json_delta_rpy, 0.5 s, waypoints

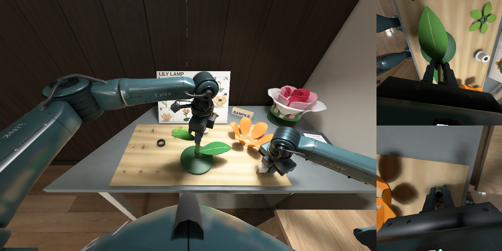R 383 -340 30, 9 -25 -97, -94 -34 0, 17. L 436 -40 159, 3 2 -100, 94 -35 2, 21. Base. Head 0 42. Camera 113 0 513, 74 0 -67, 0 -100 0

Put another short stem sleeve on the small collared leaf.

{"right": {"position": {"x": -0.2, "y": -0.4, "z": -0.5}, "rotation": {"roll": -0.1, "pitch": -0.2, "yaw": 0.5}, "grip": 0.09}, "left": {"position": {"x": -0.1, "y": 0.0, "z": -0.6}, "rotation": {"roll": 0.0, "pitch": 0.0, "yaw": -0.5}, "grip": 0.40}, "base": {"forward": -0.1, "left": 0.2, "turn_left": 0.0}, "head": {"pan": 0.4, "tilt": -0.6}}
